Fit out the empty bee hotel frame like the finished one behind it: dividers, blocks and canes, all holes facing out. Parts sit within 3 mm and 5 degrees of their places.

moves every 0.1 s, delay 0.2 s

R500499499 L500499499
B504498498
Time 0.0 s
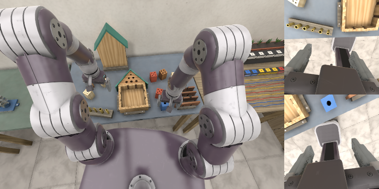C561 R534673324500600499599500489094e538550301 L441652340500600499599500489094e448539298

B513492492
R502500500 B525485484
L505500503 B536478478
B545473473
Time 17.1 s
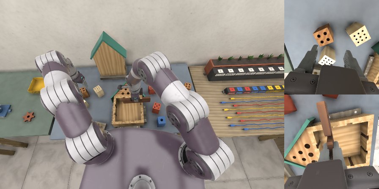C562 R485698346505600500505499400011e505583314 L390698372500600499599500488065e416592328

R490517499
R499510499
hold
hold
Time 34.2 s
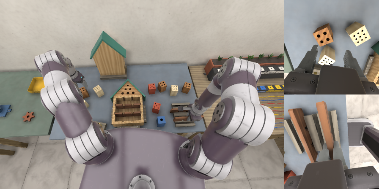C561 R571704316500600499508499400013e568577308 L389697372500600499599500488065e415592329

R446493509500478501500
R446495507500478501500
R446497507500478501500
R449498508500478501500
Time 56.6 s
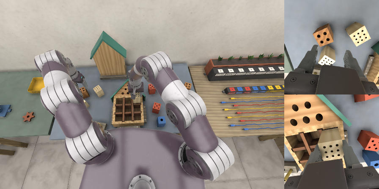C562 R488698354500600500600500505049e509584318 L390697371500600499599499488065e416592328

R500502499
R501503499
R501506499
R501507498
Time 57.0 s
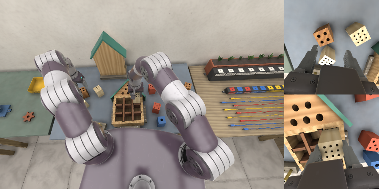C562 R488699354500600500600500505049e509585318 L390697372500600499599499488065e416592328

R501504498
hold
hold
R501505499
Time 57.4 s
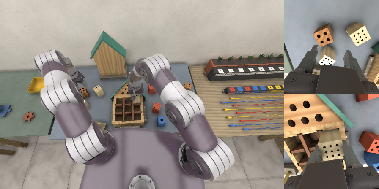C562 R488702354500600500600500505049e509588319 L390697371500600499599499488065e416592328

R501512499
R501519499
R501523499
R501520499
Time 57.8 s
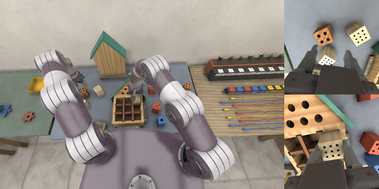C562 R488705354500600499600500505049e508590320 L390697372500600499599499488065e416592328

R501513499
R501508498
R501504498500500500510
R501501499500500500506
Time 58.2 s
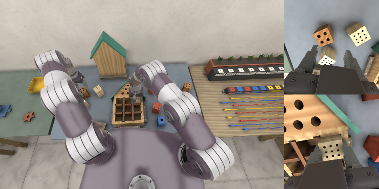C562 R488714354500600499600500505049e508598321 L390697371500600499599499488065e416592328

R501500499
hold
R501497499
R501489499
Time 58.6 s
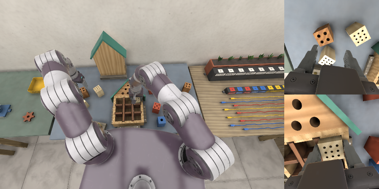C562 R488715354500600499600500505055e508599321 L390697372500600499599499488065e416592328

R502479497
R509472491
R518470483500500500510
R527477476500499500500
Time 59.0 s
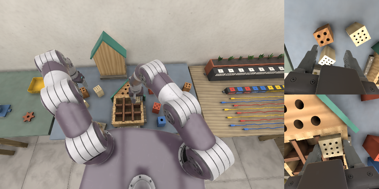C562 R488711354500600500600500505055e508595320 L390697371500600499599499488065e416592328

R535486469
R538493466
R538496466499499499500
R538499465
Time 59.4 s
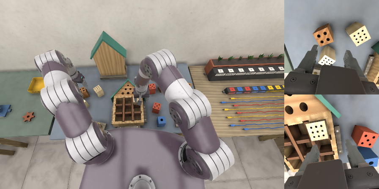C562 R499701345500600500600500506065e513580318 L390697372501600499599499488065e416592329

R539500465
R538502465500499500500
R538505466
R535510468
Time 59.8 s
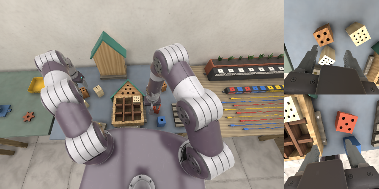C562 R515700330500600500600500507065e520574317 L390697372501600499599499488065e415592329

R530513473500499499500
R519516483
R507515494
R501509499
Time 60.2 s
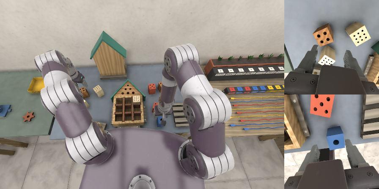C561 R529704317500600500600500509065e528577319 L390697372500600499599499488065e415592329

hold
hold
hold
R501505498500500501500
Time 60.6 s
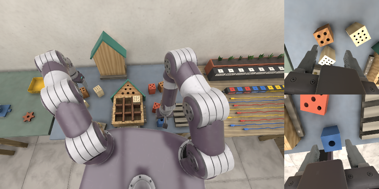C562 R531709315501600500600499509065e529582321 L390697372500600499599499488065e415592328

R501510498
R501515499
R501517499
R501514499
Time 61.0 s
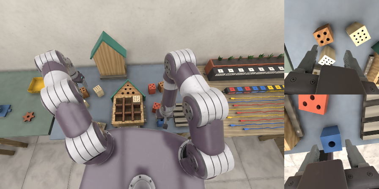C561 R531711315500600499600500509065e529584322 L390697372500600499599499488065e415592329

R501509499
hold
hold
R501499498500500500472
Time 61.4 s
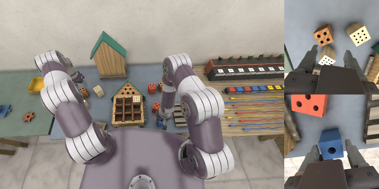C562 R531717315500600499600500509065e529590323 L390697372500600499599499488065e415592328

hold
hold
hold
R501498499
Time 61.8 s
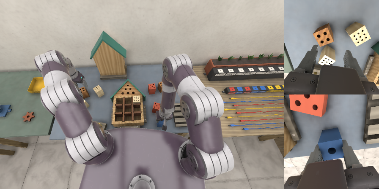C562 R531717315500600499600500509049e529591323 L390697372500600499599499488065e415592329

R501490499
R500480499
R500467499
R500456499
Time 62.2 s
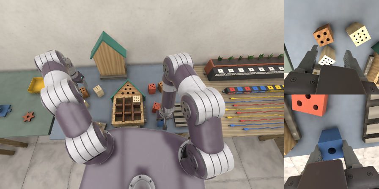C562 R531715315500600499600500509049e529589323 L390697372500600499599499488065e415592328

R498451500
R494454502
R489469504
R485485505
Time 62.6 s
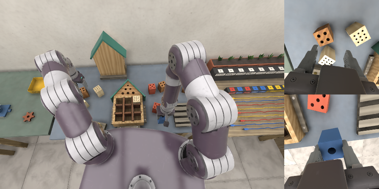C562 R530696316500600500600500509049e530571316 L390697372500600499599499488065e415592329

R484492506
R484493506
R484493507500501501500
R486494505500501500500
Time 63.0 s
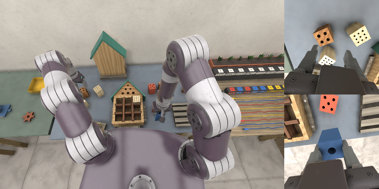C562 R523689318500600499600500509049e527563310 L390697372500600499599499488065e415592329

R487496503
R487497504
R487497504500500501500
R488497504
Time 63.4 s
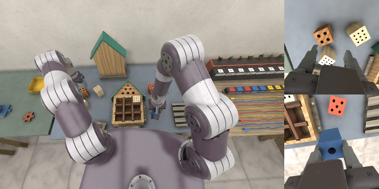C561 R517688321501600499600499508049e523562308 L390697372500600499599500488065e415592329

R488497504
R488497504
R482497506
R468497511501501500500
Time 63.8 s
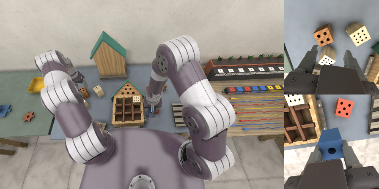C562 R511687323500600499600500508049e520562307 L390697372500600499599499488065e415592329

R457497515
R453499516500501501500
R452501517
R452504518500501501500
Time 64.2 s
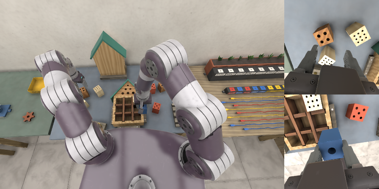C561 R496686329501600499600499507049e513564306 L390697372500600499599500488065e415592329

R457510516
R468519511
R480525506
R492522502
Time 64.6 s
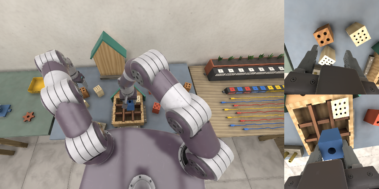C562 R477690336501600499600499506049e503572307 L390697372500600499599500488065e416592329

R499514500
R502506499
hold
hold
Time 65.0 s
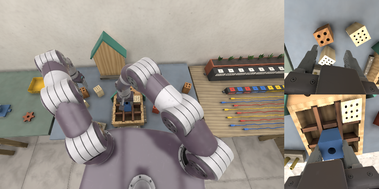C562 R473698337500600499600500506049e499582309 L390697372500600499599499488065e416592328

hold
R501500499501501499500
hold
R500501499
R500503499
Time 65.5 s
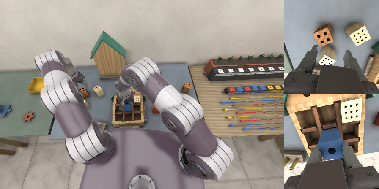C562 R473698337501600500600499505049e499582309 L390697372500600499599499488065e416592328

R501506498
R501507498
R501504499
hold
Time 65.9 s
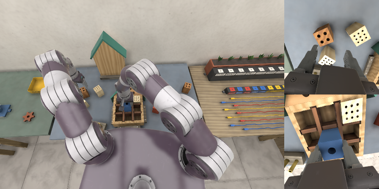C562 R473700337501600500600499505049e498584309 L390697372500600499599499488065e416592329

hold
hold
R501505499
R501512499
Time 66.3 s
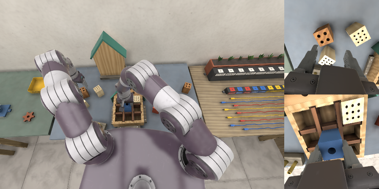C562 R473702337501600500600499505049e498585309 L390697372500600499599499488065e416592328

R501520499
R501523499
R501520499
R501514498
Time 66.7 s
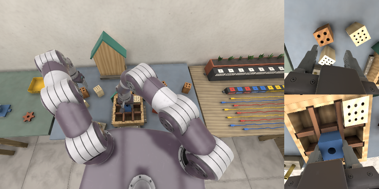C562 R473709337501600500600499505049e497590310 L390697372500600499599499488065e416592329

R501507498
R501504499500500500510
R500501499500500500506
hold
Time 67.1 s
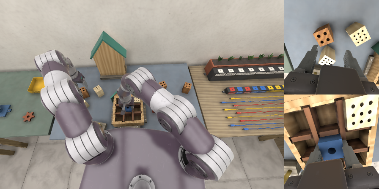C562 R473714337501600500600499505049e496596311 L390697372500600499599499488065e416592328

hold
R501497499
R501488499
R504477499
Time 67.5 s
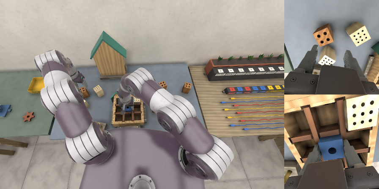C562 R473715337501600500600499505055e496596311 L390697372500600499599499488065e416592329

R515472500500503500500
R528472501500506500510
R541480503500509500500
R550489503500510500500
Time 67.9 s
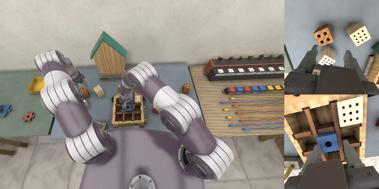C562 R477705338501600500600499502055e498589311 L390697372501600499599499488065e416592329

R554496503500510500500
R554499503499510499500
R554501503499511499500
R554503504500511500500
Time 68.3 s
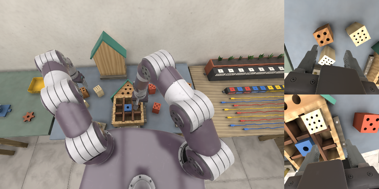C562 R498701339500600500599500488065e510579315 L390697372500600499599499488065e416592329

R551508503500510500500
R545512502500509499500
R529516501500506499500
R511516500
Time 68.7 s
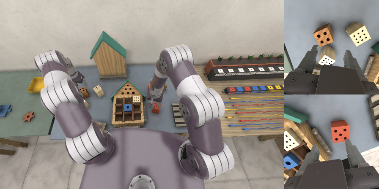C562 R519703341500600499596500473065e524579320 L390697372500600499599499488065e415592329

R502511499
hold
hold
hold
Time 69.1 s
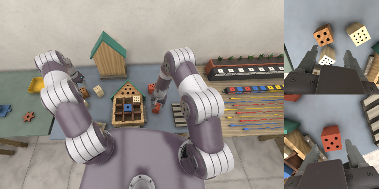C562 R524709341500600499595499469065e529584323 L390697371500600499599499488065e415592328

hold
hold
R501504499
R501510499
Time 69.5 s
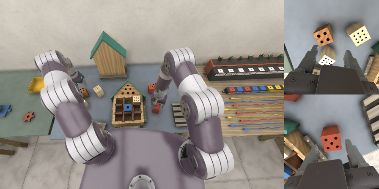C562 R524709341500600499595499469065e529584324 L390697372500600499599499488065e415592328

R501515499
R501517499
R501514499
R501508499
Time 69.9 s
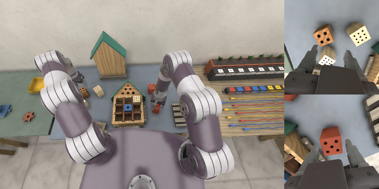C562 R524714341500600499595499469065e529588325 L390697372500600499599499488065e415592328

R501503498
hold
hold
R501499500501500500472
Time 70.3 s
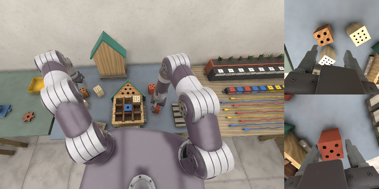C562 R524718341500600499595499469065e528592326 L390697372500600499599499488065e415592328

hold
hold
hold
R501498499
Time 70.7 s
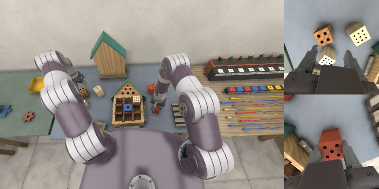C562 R524718341500600500595499469049e528592326 L390697372500600499599499488065e415592328

R501491499
R501480499
R500468498
R500457498
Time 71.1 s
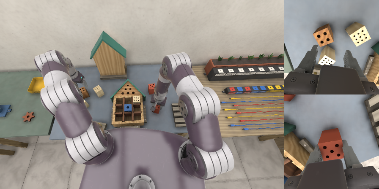C562 R524715341500600500595500469050e528591325 L390697371500600499599499488065e415592328

R499451499
R495453499500498500500
R480463497499493500500
R464475496499488500500
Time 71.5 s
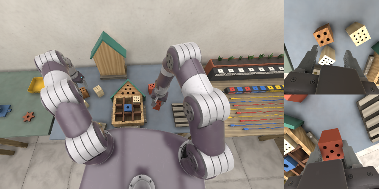C562 R524697341500600500595500470050e529576320 L390697371500600499599499488065e415592328

R454485495500486500500
R451492495500486501500
R452498495500487501500
R454503495500487501500
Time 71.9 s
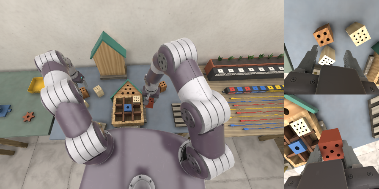C562 R508688340501600500599499486050e522567313 L390697372500600499599499488065e415592328

R465513495500489501500
R477522497500493501500
R490521498501497501500
R497515499
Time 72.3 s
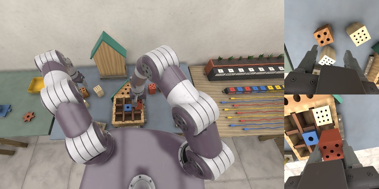C562 R491692338501600499600499503050e510572310 L390697372500600499599499488065e416592329

R500507499
R501501499500500500500
hold
hold
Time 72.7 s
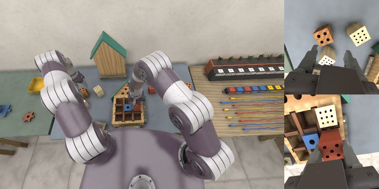C562 R489698338500600500600500505050e507578312 L390697372500600499599499488065e416592328

R500499499500499500500
R500500499
R501502499
R501503499
R501505499
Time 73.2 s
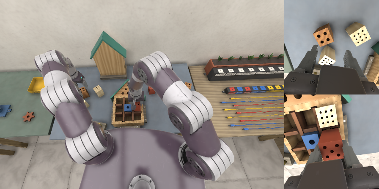C562 R489699338500600500600500506050e507579312 L390697372500600499599499488065e416592328

R501506498
R501503498
hold
hold
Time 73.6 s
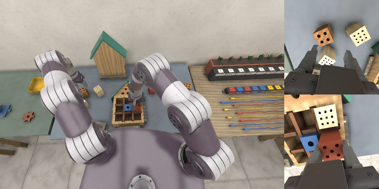C562 R489702338500600500600500506050e507581313 L390697372500600499599499488065e416592328

R501504499
R501512499
R501519499
R501522499
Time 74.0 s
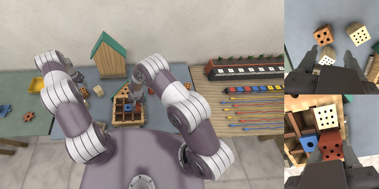C562 R489704338500600500600500506050e506582313 L390697372500600499599499488065e416592329

R501519499
R501513499
R500507499
R501504498500500500510
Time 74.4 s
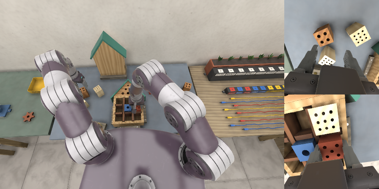C562 R489713338500600499600500506050e505591315 L390697371500600499599499488065e416592328

R501501499500500500505
hold
R501499499
R501497499 L500499500500498500500
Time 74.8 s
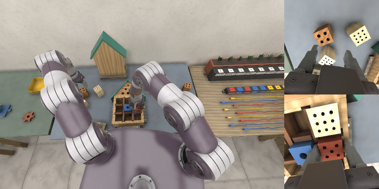C561 R489715338500600500600500506055e505593316 L390697372500600499599499488065e416592329

R501489498 L494501502500489500500
R502479499 L488503504500480500500
R510472505 L488507504500475500500
R520470512500500499510 L490512504501473501500
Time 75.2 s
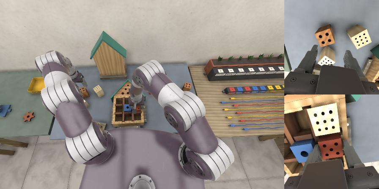C562 R489712338500600500600500506055e505591315 L388698373501600499600499499065e415593329

R532477519 L494515503501473501500
R540485523500500500500 L497516501501476501500
R543491525 L499515500501485501500
R543493525 L500513499500495500500
